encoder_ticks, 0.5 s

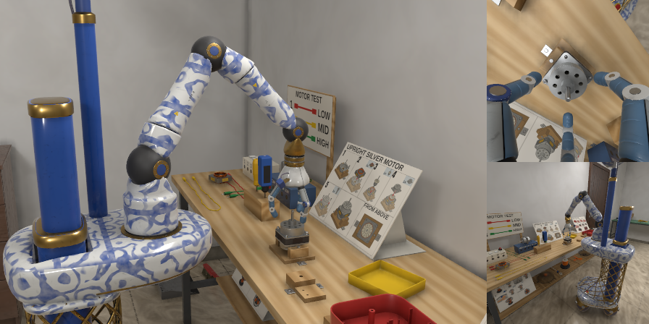R joints -24 30 -27 112 20 43 -113, 484 18 133, -1 0 -100, -15 99 0, 86, tips 0 -51 147, 44 25 147, -44 26 147. Torso joints 544. Base. Camera -176 -1250 656, 36 90 -25, 93 -37 0
1772,2391,1741,3318,2270,2541,763,86,0,-51,147,44,25,147,-44,26,147,544,0,0,2048

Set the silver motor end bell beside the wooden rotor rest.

1787,2443,1756,3326,2316,2487,724,79,0,-49,147,42,24,147,-41,23,147,544,0,0,2048
